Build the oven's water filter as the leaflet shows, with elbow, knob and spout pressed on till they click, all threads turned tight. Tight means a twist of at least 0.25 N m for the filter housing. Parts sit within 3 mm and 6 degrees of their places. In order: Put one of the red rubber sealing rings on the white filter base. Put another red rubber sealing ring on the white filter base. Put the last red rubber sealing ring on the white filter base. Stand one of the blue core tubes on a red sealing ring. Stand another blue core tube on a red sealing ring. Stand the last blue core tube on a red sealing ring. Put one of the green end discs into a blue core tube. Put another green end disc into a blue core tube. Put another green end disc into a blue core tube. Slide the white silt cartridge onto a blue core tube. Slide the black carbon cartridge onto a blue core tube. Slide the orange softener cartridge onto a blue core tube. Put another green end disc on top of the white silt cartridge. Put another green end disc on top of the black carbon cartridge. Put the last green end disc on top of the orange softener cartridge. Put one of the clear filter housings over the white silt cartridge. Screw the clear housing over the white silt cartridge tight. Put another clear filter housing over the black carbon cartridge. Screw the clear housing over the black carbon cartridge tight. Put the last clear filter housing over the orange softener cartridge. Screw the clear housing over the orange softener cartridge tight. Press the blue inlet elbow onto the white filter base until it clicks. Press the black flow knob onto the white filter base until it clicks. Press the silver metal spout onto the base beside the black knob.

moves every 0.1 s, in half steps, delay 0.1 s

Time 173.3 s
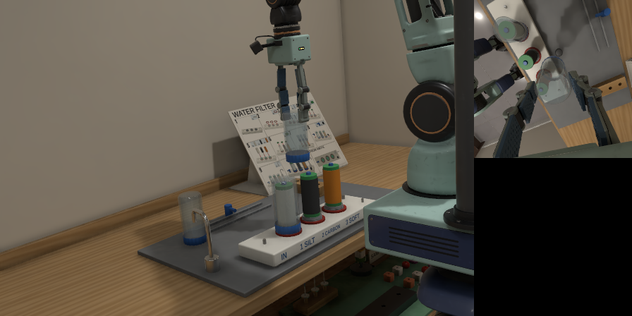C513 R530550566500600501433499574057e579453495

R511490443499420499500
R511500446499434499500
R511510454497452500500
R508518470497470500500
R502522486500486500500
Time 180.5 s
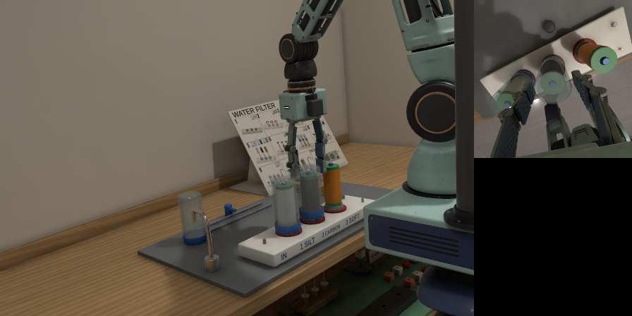C513 R534582551500600500571500571067e573454497

R500500500500390500500
R500500500500390500500
R500500500500390500500
R500500500501390499500
R500500500501390499500
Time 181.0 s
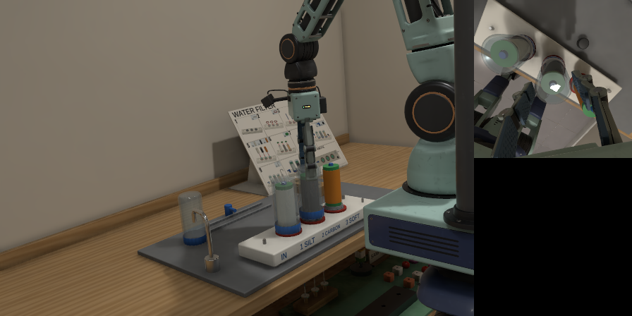C513 R534582551500600500475500597067e574454498

R500500500500392500500
R500500500500392500500
R500500500500402500500
R500500500499416499500
R500500500500436500500
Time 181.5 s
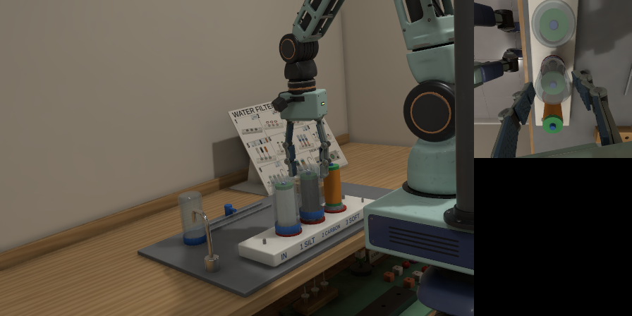C513 R534582551500600500407500537067e575454499

R500500500500460500486
R500500500500480500500
hold
hold
hold
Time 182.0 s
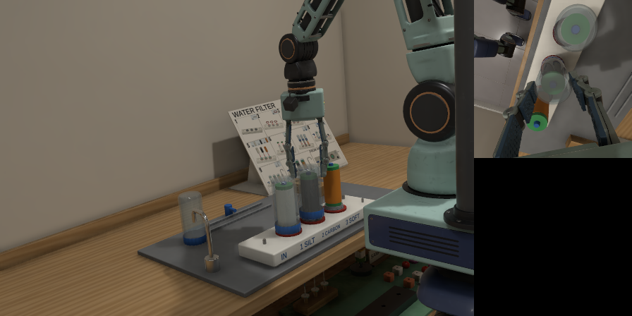C513 R534582551500600500402500518057e575454499

R500500500500500500495
hold
hold
R500500500500526500500
R500500500500554500500
R500500500500580500500e493500493
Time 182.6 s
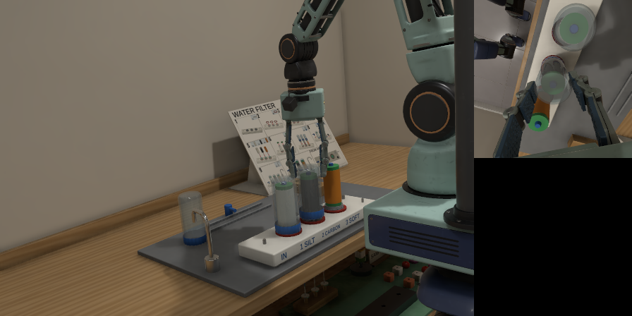C513 R534582551500600500405500531057e575454499

R500500500500600500500
R500500500500610500500
R500500500500610500500
R500500500500610500500
R500500500500612500500
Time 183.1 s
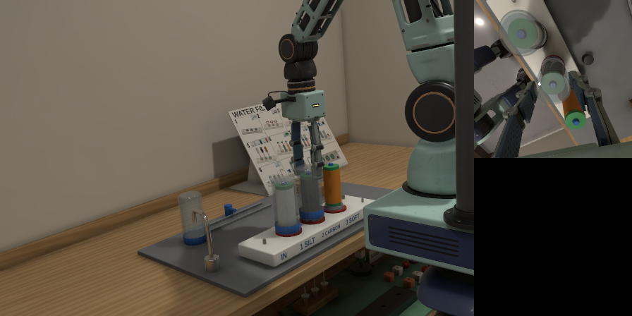C513 R533582551500600500470500595057e573454498

R500500500500610500500
R500500500500608500500
R501500499500610500500
R501500499500612500500
R501500499500610500500
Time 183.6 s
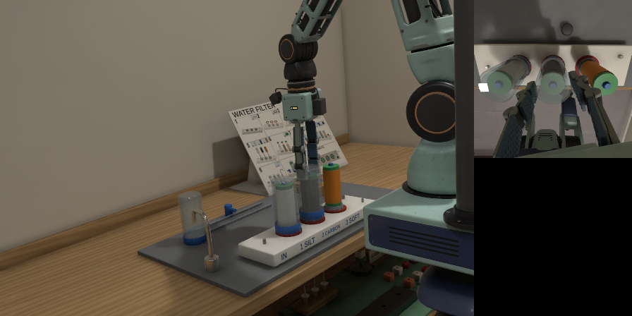C513 R533582551500600500567500574057e572455497

R501500499500612500500
R501500499500608500500
R501500499500608500500
R501500499500608500500
R499500499500612500500
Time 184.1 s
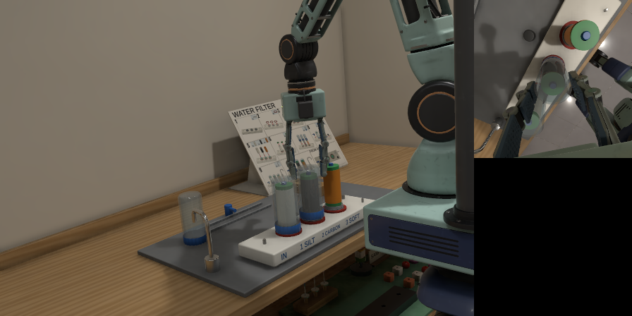C513 R534582551500600500598500481057e572455496

R499500499500612500500
R499500499500612500500
R499500499500610500500e490500491
R499500499500610500500
R499500499500598500500
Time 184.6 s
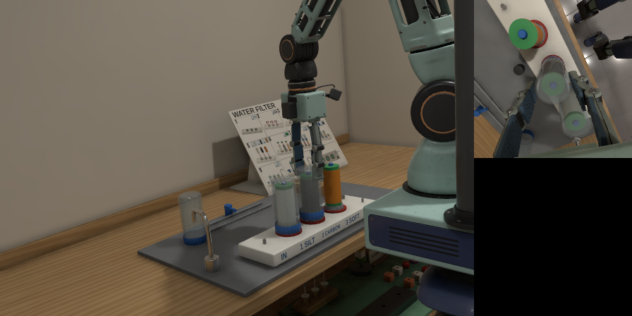C513 R534582551500600500532500405057e569455495

R500500500500584500500
R500500500500562500500
R500500500500540500510
R500500500500520500500
hold
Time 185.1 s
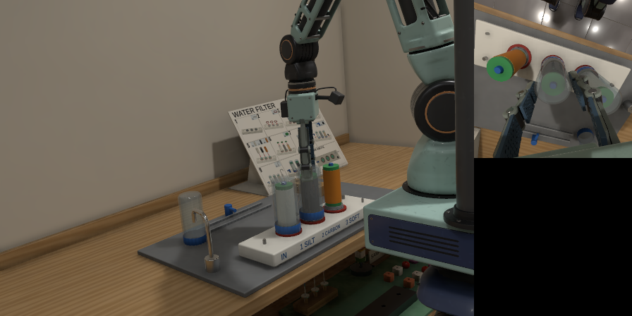C513 R534582551500600500472500404060e569455494

hold
hold
hold
R500500500500474500500
R499500499500446500500
R499500501500420500500
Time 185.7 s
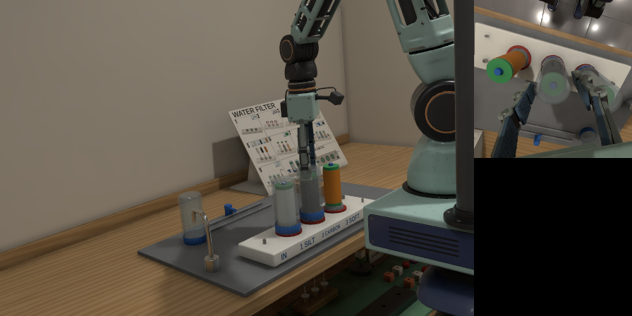C513 R534582551500600500484500401067e569455495

R499500501500400500500
R500500500500392500500
R500500500500390500500
R500500500500388500500
R500500500500390500500
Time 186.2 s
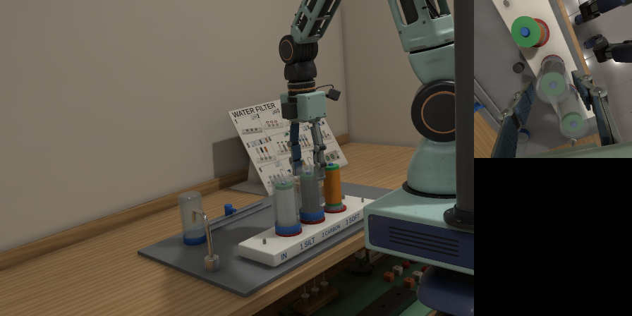C513 R534582551500600500571500429067e570455496

R500500500500388500500
R500500500500390500500
R500500500500390500500
R500500500500390500500
R500500500500390500500
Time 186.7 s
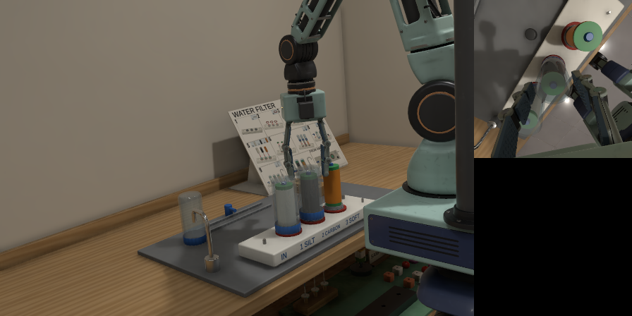C513 R533582551500600500597500525067e572455497

R500500500500388500500
R500500500501390499500
R500500500501390499500
R501500499499390499500
R501500501499390499500
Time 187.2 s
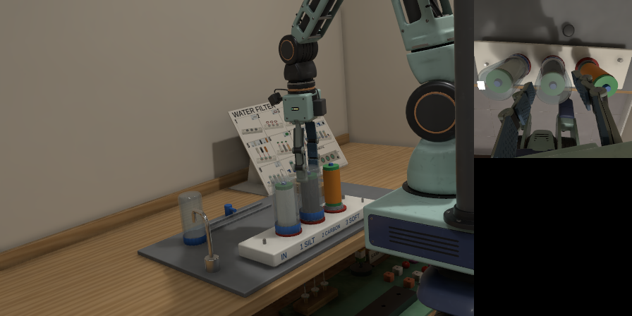C513 R533582551500600500527500596067e573454498

R500500500500390500500
R500500500500390500500
R500500500500388500500
R500500500500390500500
R500500500500402500500
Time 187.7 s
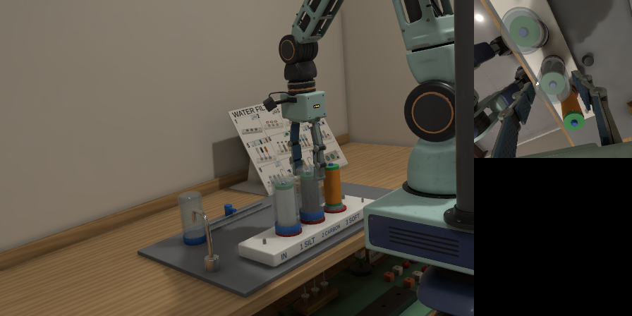C513 R534582551500600500430500572067e574454499

R500500500500416500500
R500500500500436500500
R500500500500460500486
R500500500500480500500
hold
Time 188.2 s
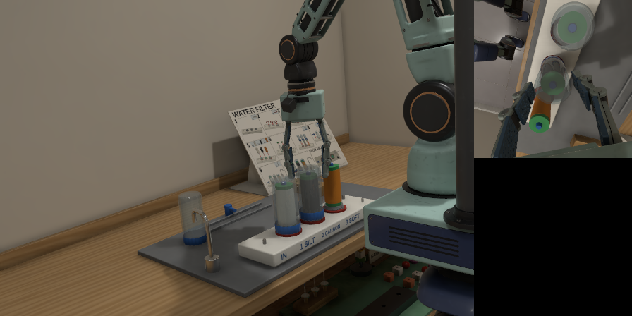C513 R534582551500600500402500519061e575454499

hold
hold
R500500500500500500495
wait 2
R500500500500526500500
R500500500500554500500
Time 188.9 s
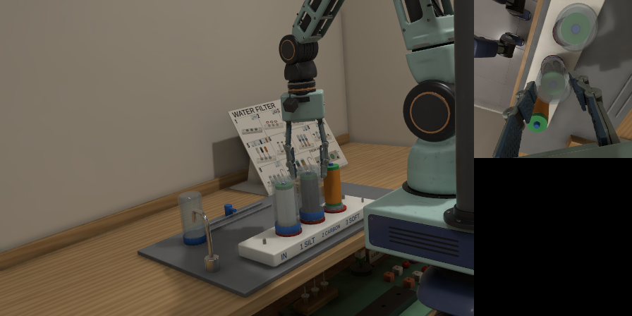C513 R534582551500600500403500525057e575454499

R500500500500582500500
R500500500500600500500
R500500500500610500500
R500500500500610500500
R500500500500610500500
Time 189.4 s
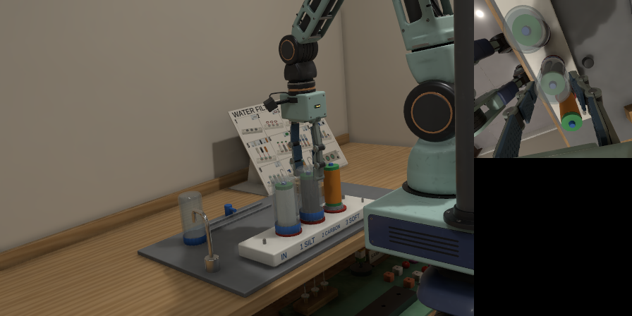C513 R534582551500600500460500592057e574454499

R500500500500610500500e491500492
R500500500500608500500
R500500500500612500500
R500500500500610500500
R500500500500610500500
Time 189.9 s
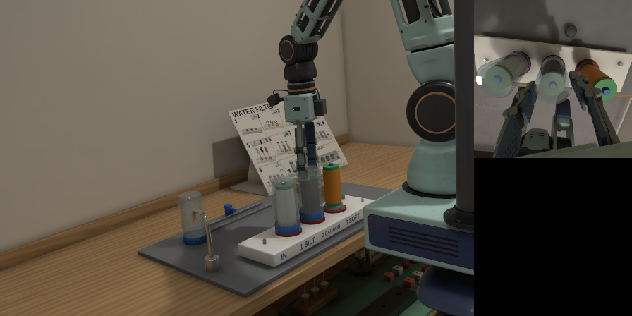C513 R534582551500600500559500581057e572455497

R500500500500610500500
R500500500500612500500
R500500500500610500500
R500500500500612500500
R500500500500612500500
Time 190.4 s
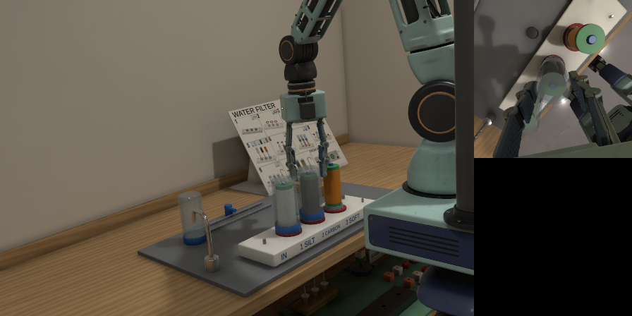C513 R534583551500600500600500491057e571455497

R500500500500612500500
R500500500500610500500
R500500500501610499500
R500500500501610499500
R500500500500608500500
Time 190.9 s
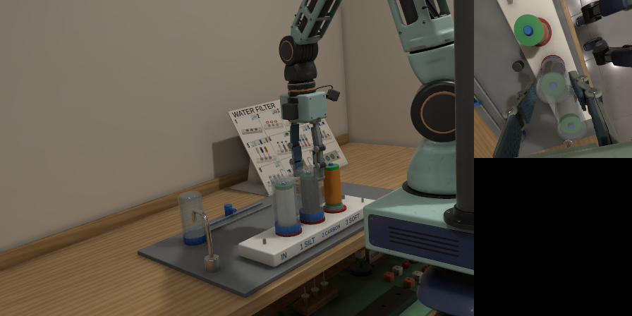C513 R534583551500600500541500409057e570455496

R500500500500598500500
R500500500500586500500
R500500500500564500500
R500500500500542500510
R500500500500520500500
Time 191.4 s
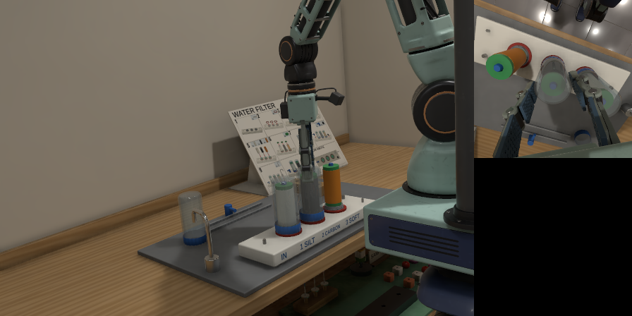C513 R534583551500600500474500403058e568455495

R500500500500506500500
hold
hold
hold
R500500500500474500500
R500500500500446500500
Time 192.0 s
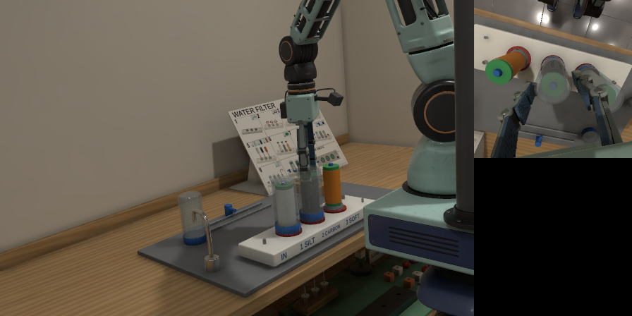C513 R534583551500600500479500402067e568455495

R500500500500420500500
R500500500500400500500
R500500500500390500500
R500500500500390500500
R500500500500392500500
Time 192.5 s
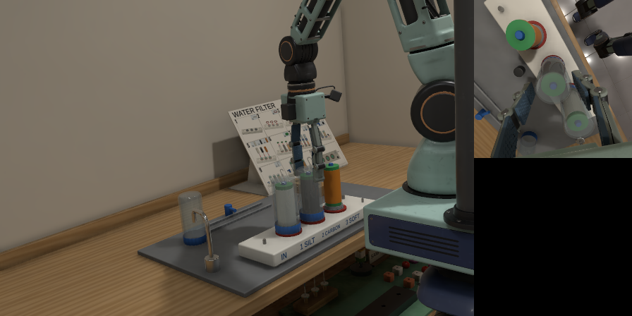C513 R534583551500600500564500423067e570455496

R500500500500392500500
R500500500500390500500
R500500500500388500500
R500500500499390499500
R500500500499390499500
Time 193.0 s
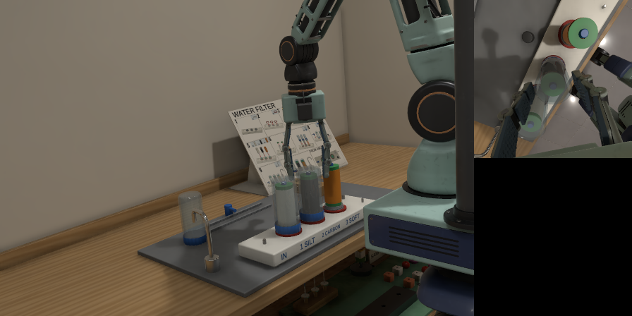C513 R534583551500600500599500515067e572455497

R500500500500390500500
R500500500500390500500
R500500500500390500500
R500500500500390500500
R500500500500388500500
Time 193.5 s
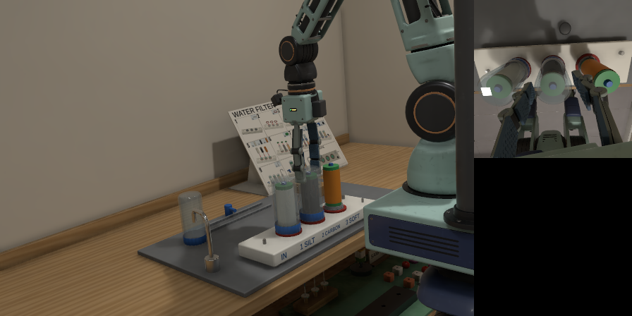C513 R534583551500600500537500593067e573455498

R500500500500390500500
R500500500500390500500
R500500500501390499500
R500500500501388499500
R500500500500390500500
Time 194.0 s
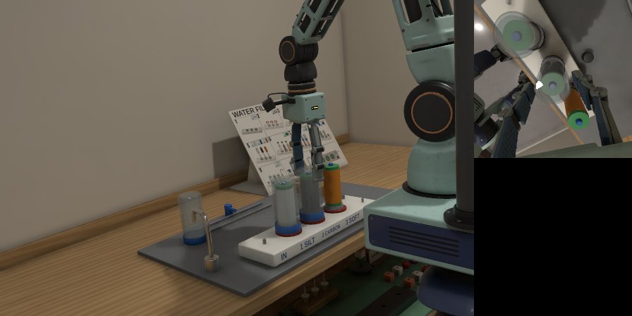C513 R534583551500600500438500579067e574455499

R500500500500402500500e497500497
R500500500500416500500
R499500499500436500500
R500500500500460500485
R500500500500482500500
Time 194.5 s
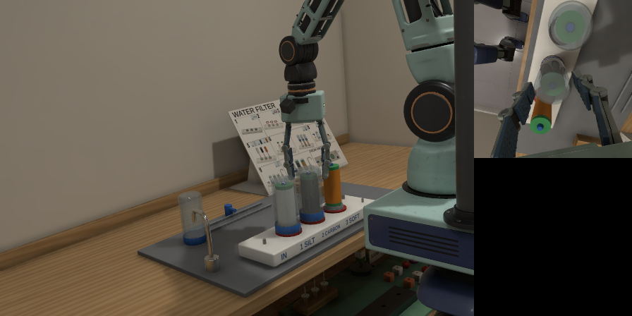C513 R534583551500600500402500521067e574454499

R500500500500494500500
hold
hold
hold
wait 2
R500500500500526500500
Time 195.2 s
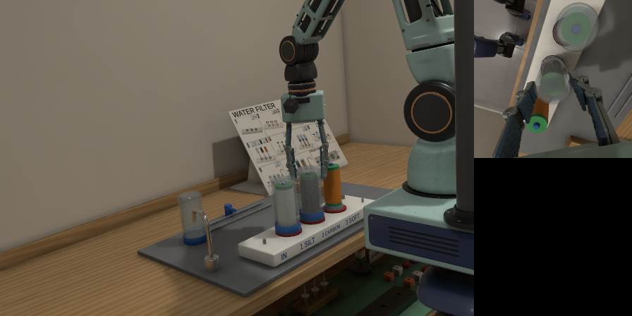C513 R534583551500600500402500518057e574454499

R500500500500556500500
R500500500500584500500
R500500500500604500500
R500500500500616500500
R500500500500616500500
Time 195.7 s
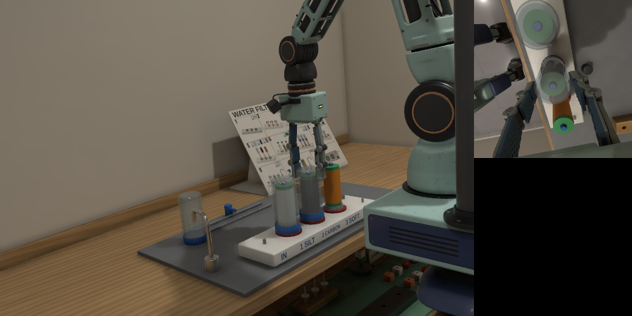C513 R534583551500600500444500583057e573455498

R500500500500618500500
R500500500500616500500
R500500500500618500500
R500500500501618501500
R500500500501616501500
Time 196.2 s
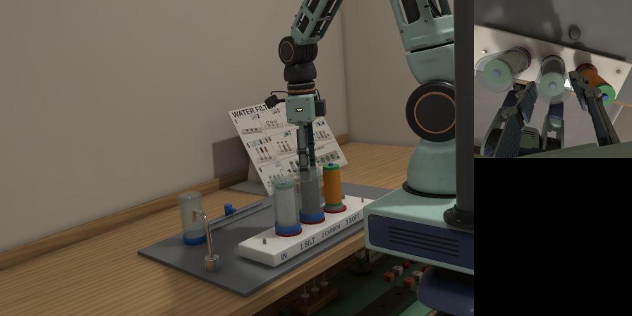C513 R534583551500600500549500587057e572455498

R500500500501618501500
R500500500500616500500
R500500500500616500500
R500500500500614500500
R500500500500616500500
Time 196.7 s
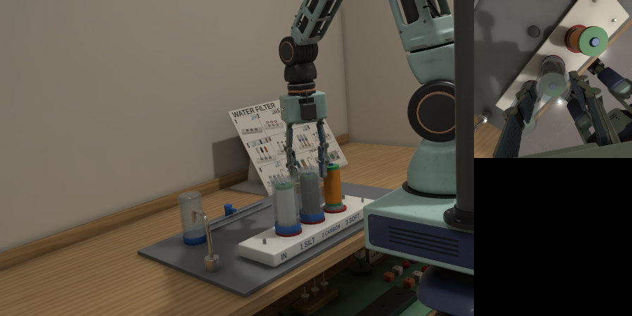C513 R534583551500600500600500496057e571455497

R500500500500618500500
R500500500501620501500
R500500500501618501500
R500500500501614501500e490502491
R500500500501598501500
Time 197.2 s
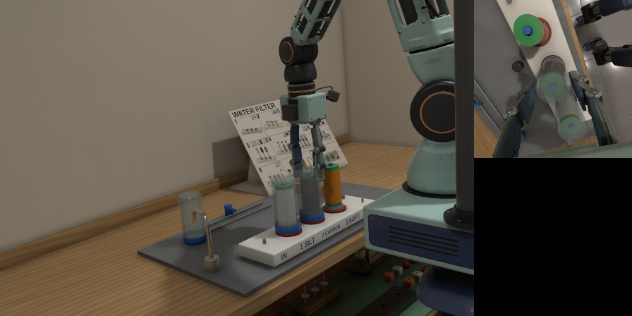C513 R534583551500600500542500409057e569455496

R500500500501580501500
R500500500500558500500
R500500500500540500500
R500500500500528500500
R500500500500522500500
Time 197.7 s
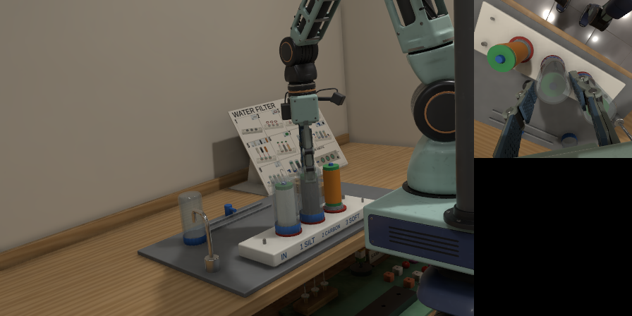C513 R533583551500600499493499400058e568455495

R500500500501514499500
R503500500501508499500
R503500500
hold
R503500500500502500500
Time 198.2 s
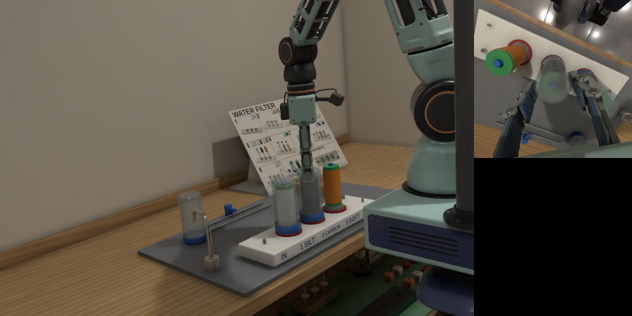C513 R533583551500600500487500401057e567455495

R503500500500506500500
R503500500500512500500
hold
hold
hold
